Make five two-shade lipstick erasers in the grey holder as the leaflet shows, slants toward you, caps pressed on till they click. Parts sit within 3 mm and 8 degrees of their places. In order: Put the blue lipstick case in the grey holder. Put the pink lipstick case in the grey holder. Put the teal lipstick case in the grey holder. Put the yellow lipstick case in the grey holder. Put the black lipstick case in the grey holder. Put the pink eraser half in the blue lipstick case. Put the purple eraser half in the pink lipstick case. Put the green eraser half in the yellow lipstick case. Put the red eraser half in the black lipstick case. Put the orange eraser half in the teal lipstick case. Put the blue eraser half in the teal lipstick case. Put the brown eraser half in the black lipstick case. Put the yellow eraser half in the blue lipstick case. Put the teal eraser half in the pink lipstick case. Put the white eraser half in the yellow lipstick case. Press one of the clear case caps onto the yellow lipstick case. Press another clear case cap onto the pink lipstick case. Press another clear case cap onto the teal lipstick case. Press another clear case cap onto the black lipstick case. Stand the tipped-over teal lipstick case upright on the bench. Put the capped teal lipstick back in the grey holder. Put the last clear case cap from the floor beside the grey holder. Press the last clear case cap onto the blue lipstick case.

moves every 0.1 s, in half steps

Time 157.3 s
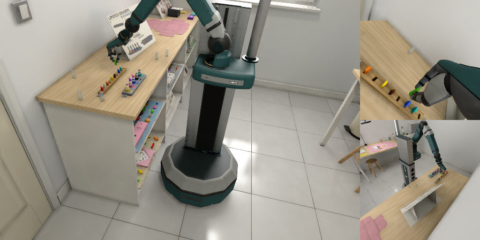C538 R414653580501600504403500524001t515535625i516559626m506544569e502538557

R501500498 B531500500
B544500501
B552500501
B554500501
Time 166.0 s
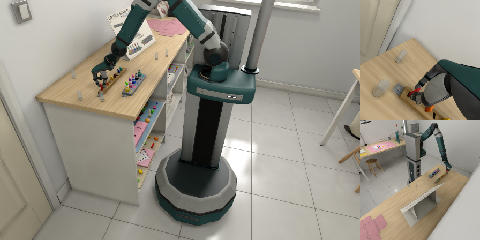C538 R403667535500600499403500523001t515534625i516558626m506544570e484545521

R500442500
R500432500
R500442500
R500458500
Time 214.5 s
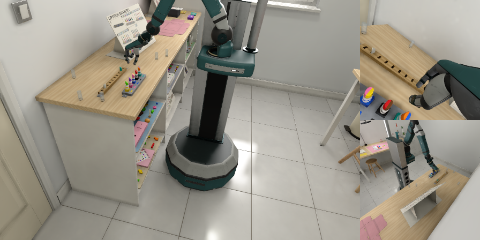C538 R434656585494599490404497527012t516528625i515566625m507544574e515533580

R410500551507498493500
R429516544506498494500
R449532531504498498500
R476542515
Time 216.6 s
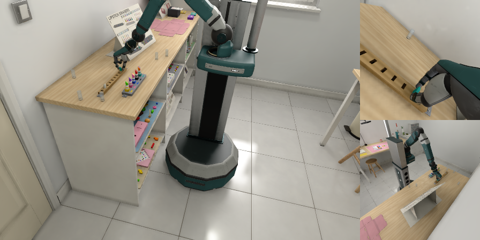C538 R417672595499600495403500524004t516533625i516562625m507544574e497548585

Rt500506500i501495500
Rt501504498i501497498
Rt501504498i501496498m500500497
hold
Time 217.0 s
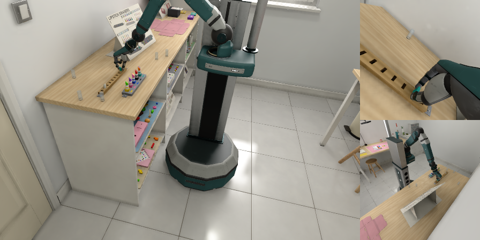C538 R417672595499600495403500524002t515535625i516560625m507544574e497548585

R500490500m500500497
R500478500i500497499m500500497
R500466500
R500458500
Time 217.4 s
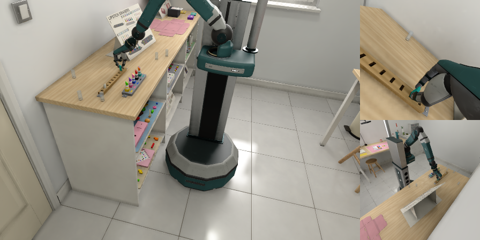C538 R417668595499600495403500524002t515535624i516560625m507544570e500545585

R500442500
R500432500
R503442499
R500460500
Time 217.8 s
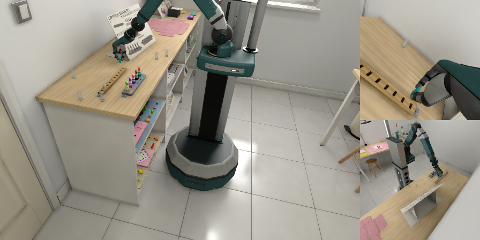C538 R418655595498600495403500524002t515535624i516560625m507544569e507539584

R498478499
hold
hold
hold
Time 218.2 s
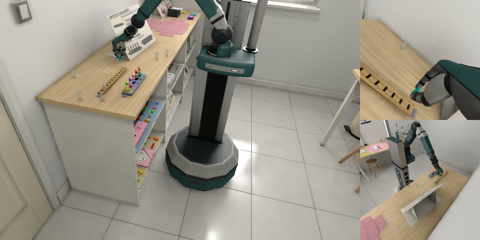C538 R417653594499600495403500523002t515535624i516560625m507544569e508538583

B504500500
B515500500
B530500500
B544500500
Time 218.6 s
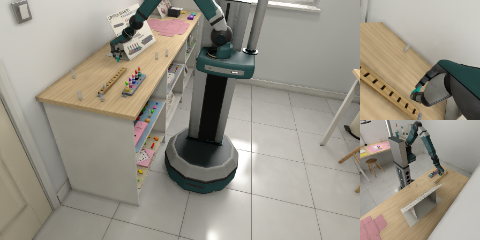C538 R415653586499600495403500523002t515535624i516560625m507544569e507538577

B553500500
B557500499
B555500499
B548500499
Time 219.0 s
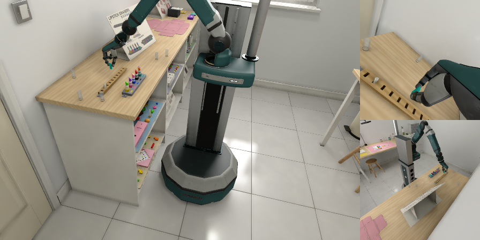C538 R410653564499600495403500524002t515535624i516560625m507544569e501538555

B537500500
B521500500
hold
hold
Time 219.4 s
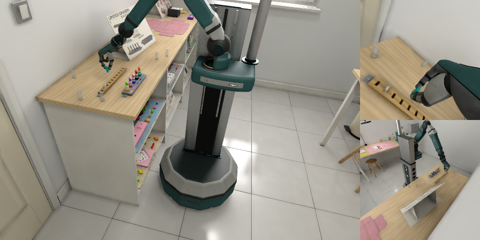C538 R408653556499600495403500524002t515535624i516560625m507544569e499538545

hold
hold
R522500495
R549498494
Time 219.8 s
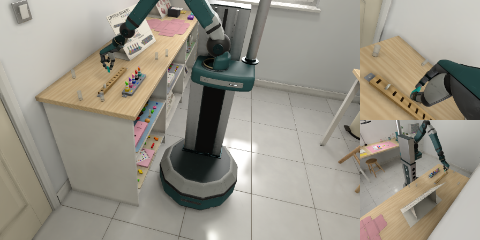C538 R411653556499600495403500524002t515535624i516560625m507544569e500537545

R578496486501498503500
R598496480502498504500
R606498480502498504500
R600502481
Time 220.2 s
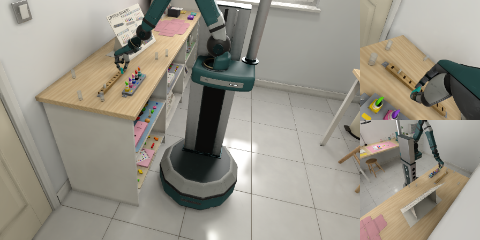C538 R431652553495600496403496523002t515535624i516560625m507544569e511530543

R572514485500500500500
R541528491500500500500
R517536496
R506534499
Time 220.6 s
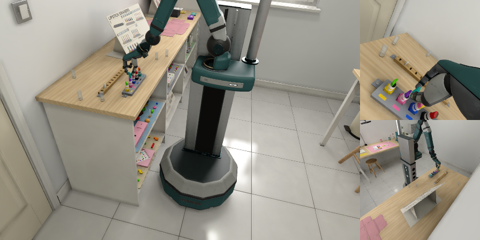C538 R439658551495600496403496522002t515535624i516560625m507544569e513529543

R501522498
hold
R500500500
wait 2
R498500499502498501500
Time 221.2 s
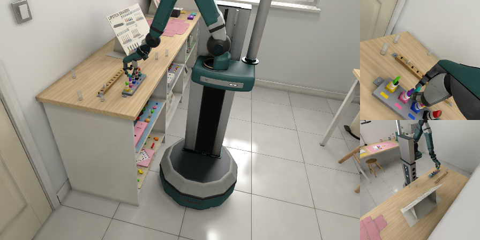C538 R439660551495600496403496522002t515535624i516560625m507544569e511530543

R498502496503496499500
R499508497
R500510500
R500510500
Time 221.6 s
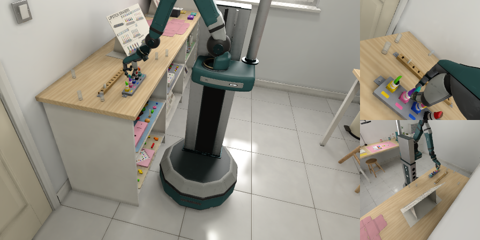C538 R439661551496600497402496521002t515535624i516560625m507544569e510531543

R500512500
R500512500
R500512500
R500510500
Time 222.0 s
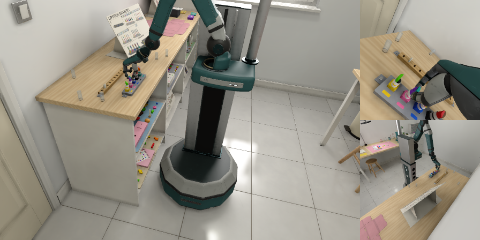C538 R439663551496600497402496521002t515535624i516560625m507544569e507532544

R500510500
hold
R500502500
hold
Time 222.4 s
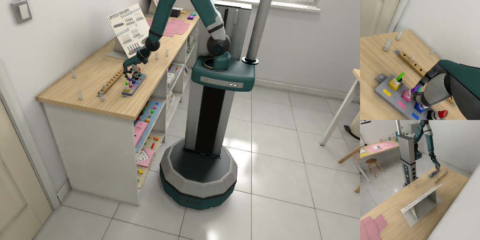C538 R439665551496600497402496521002t515535624i516560625m507544569e506533544

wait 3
Rt500502500i500498500
Rt500501500i500499500
Rt500498500i500502500
Rt500496500i500504500
Rt500495500i500505500
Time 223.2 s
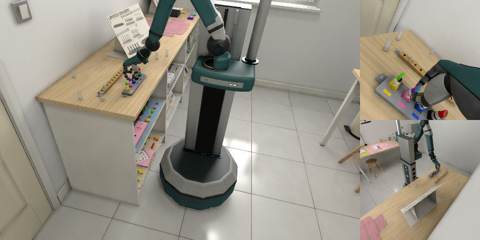C538 R439665551496600497402496521005t515533625i516563625m507544569e506533544

Rt500495500
Rt500496500i500501500m500500502
hold
Ri499500500
Rm499500502
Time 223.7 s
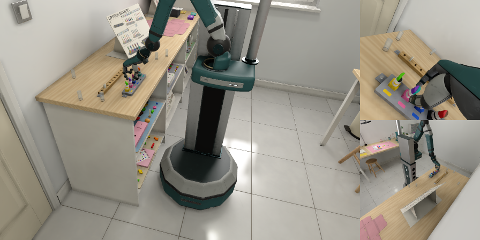C538 R439665551496600497402496521011t515528625i515565625m506544571e506533544

Ri500501500m499500502
hold
R500490500m500500502
R500476500
R501466498
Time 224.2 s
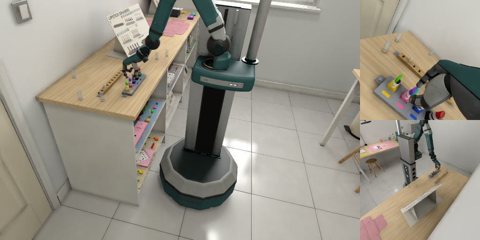C538 R439661551496600497402496521012t515528625i516566625m506544574e508532543

R501464498m500500501
R500472500
R500486500
R500496500
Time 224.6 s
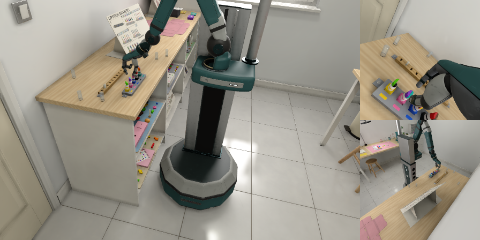C538 R439657550496600497402496521012t515528625i516566625m506544574e513529543

hold
hold
B498500500
B494500500
B491500500
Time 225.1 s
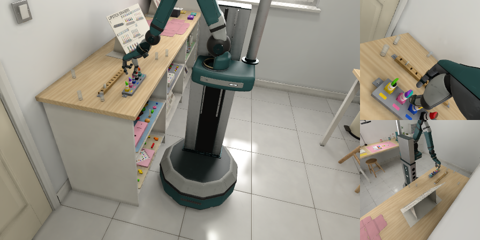C538 R439657551496600497402496521012t515528625i516566625m506544574e514529544

hold
hold
R499500497502500501500
hold
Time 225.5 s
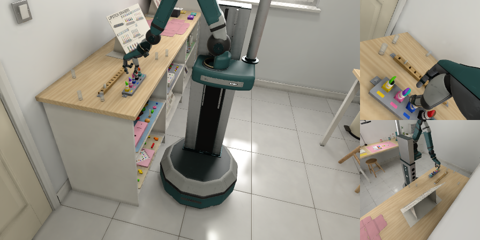C538 R440657553495600498402496520012t515528625i516566625m506544574e514529545

hold
R500500500500500500500
hold
hold
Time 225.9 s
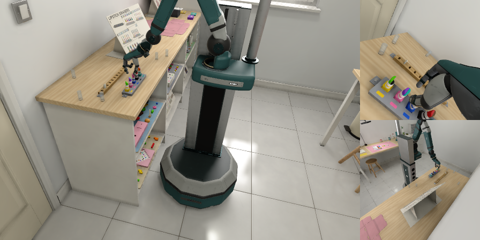C538 R440657553495600498402496520012t515528625i516566625m506544574e514529545

hold
R478500493497500501500
R454498487496500500500
R425498480494500498500
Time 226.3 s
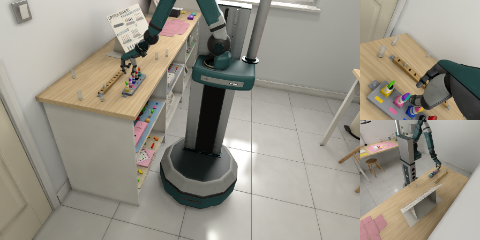C538 R437657552495600497402496521012t515528625i516566625m506544574e512530545

R403498473491502499500
R392496468491502499500
R394498469491502499500
R412512474493504500500
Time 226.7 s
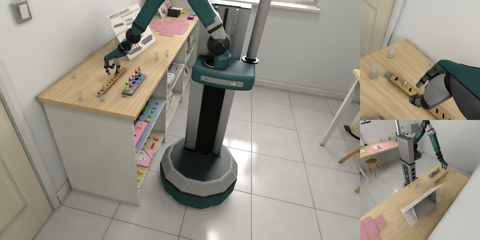C538 R417656546497600491402499522012t515528625i516566625m506544574e501537543

R433530478494504501500
R463542488
R486544496499500502500
R500528500
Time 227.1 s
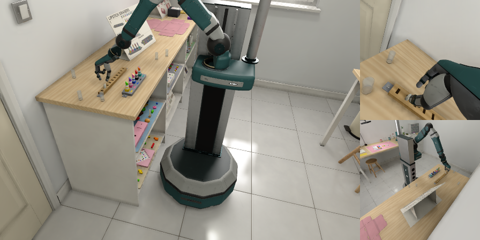C538 R405664543497599487403500523012t515528625i516566625m506544574e491544543

hold
hold
R500500500
R500502500
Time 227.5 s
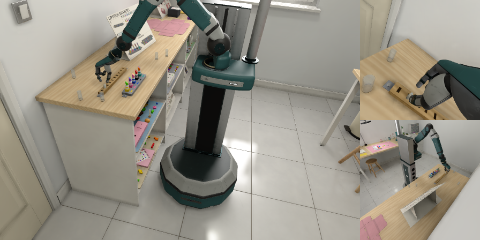C538 R405665543497599487403500523012t515528625i516566625m506544574e491545543

R498514499
R500526500
R501532498
R500528500
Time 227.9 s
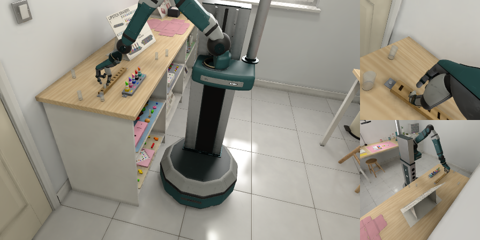C538 R405670543497599487403500523012t515528625i516566625m506544574e488548543

R500518500
hold
hold
Rt500506500i500495500
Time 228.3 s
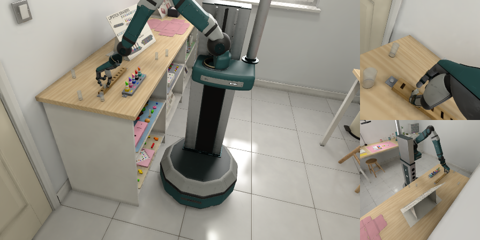C538 R405672543497599487403500523012t515528625i516566625m506544574e487549543

hold
Ri500495500
Rt500505500i500495500
Rt500505500i500495500
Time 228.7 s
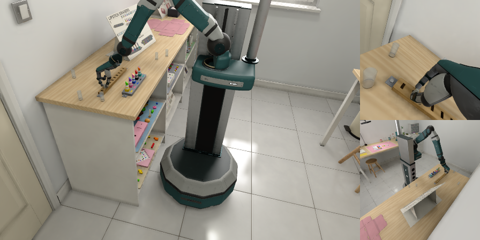C538 R405672543496599487403500523003t515534625i516560626m506544574e487549543

Rt500503500
Rt500504498i501496498m500500499
Rm500500497
R500498500t500507498i501494498
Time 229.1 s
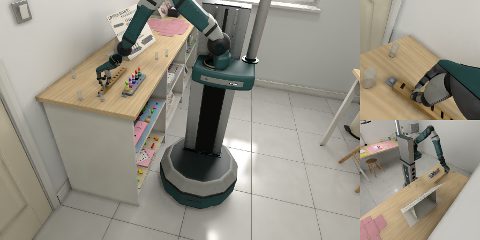C538 R405672543497599487403500523002t515535624i516559625m506544573e487549543

R500490500m500500497
R500478500m500500497
R500466500
R500458500
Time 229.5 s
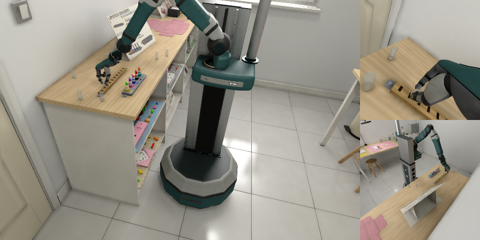C538 R405667543496599487403499523001t515535625i516559626m506544569e489546543

R500442500
R501432498
R500440500
R500460500
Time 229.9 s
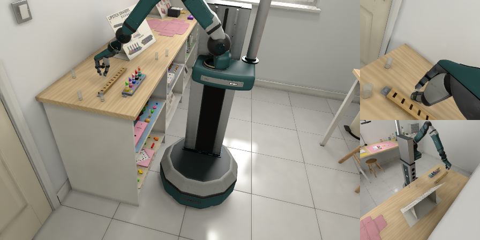C538 R405654543496599487403499523001t515535625i516559626m506544569e496540542

R500480500
hold
hold
hold
B501500500
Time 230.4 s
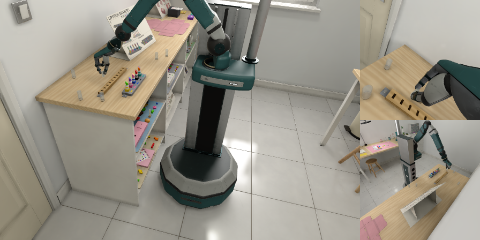C538 R405653543497599487403500523001t515535625i516559626m506544569e498539542

B510500500
B523500500
Rt502506499m500500499 B534500500
B536500500
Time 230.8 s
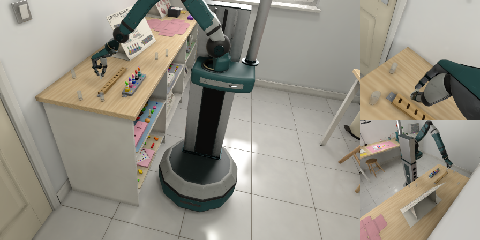C538 R403653534496599487403500523001t515535625i516559626m506544569e496539534

B526500499
hold
hold
hold
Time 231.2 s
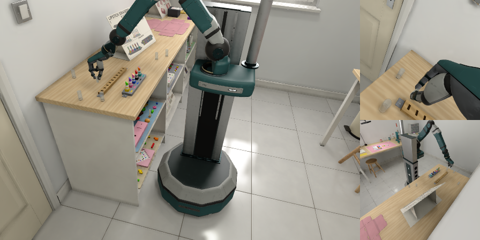C538 R401653529496599487403500523001t516535625i516559626m506544569e494539528

hold
hold
hold
R506500502511482490500
